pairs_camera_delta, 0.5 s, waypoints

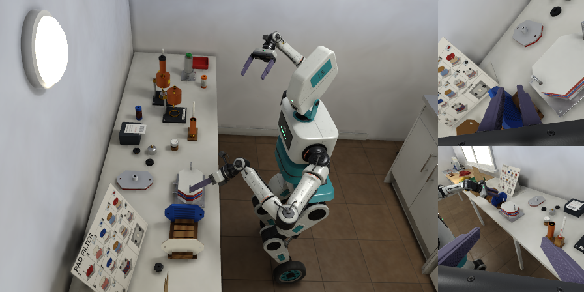R 185 -389 2154, -49 84 -23, -74 -26 62, 128. L -115 195 1821, -83 43 35, 33 -12 94, 26. Base. Camera 1553, 7 -73 -68

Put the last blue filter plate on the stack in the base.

R: position x=+0 y=+0 z=+0 | L: position x=-12 y=+33 z=-36 rotation rx=+19.3 ry=-2.6 rz=-26.4 | base forward=+0 left=+0 turn_left=+0.0
